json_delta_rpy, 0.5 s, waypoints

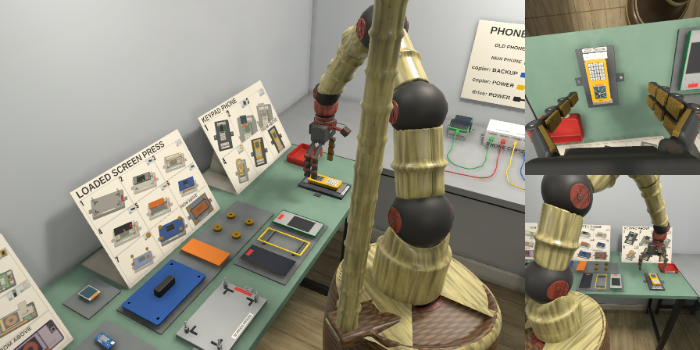R 624 -74 944, -1 1 -100, -59 81 2, 132. Base. Camera -558 570 1749, 80 -29 -53, -34 -94 0

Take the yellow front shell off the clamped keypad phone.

{"arm": {"position": {"x": 13.2, "y": -25.9, "z": -2.6}, "rotation": {"roll": -0.8, "pitch": -0.4, "yaw": 2.1}}, "base": {"forward": 0.0, "left": -0.1, "turn_left": 0.0}}
